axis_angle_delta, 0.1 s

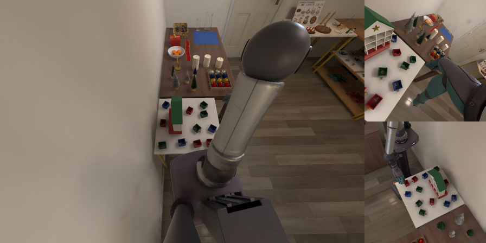R 408 -228 363, 0 0 -100, 100 0 0, 96, tips 15 -12 123, 21 106 124, 4 106 125, -13 107 122, -28 104 102. Base. Camera 7 140 987, 49 -9 -87, -19 -98 0

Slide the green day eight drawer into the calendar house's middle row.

position: 0.0 0.0 -3.3; rotation: 0.66 0.74 -0.12 0.1
base: 0.0 0.0 0.0
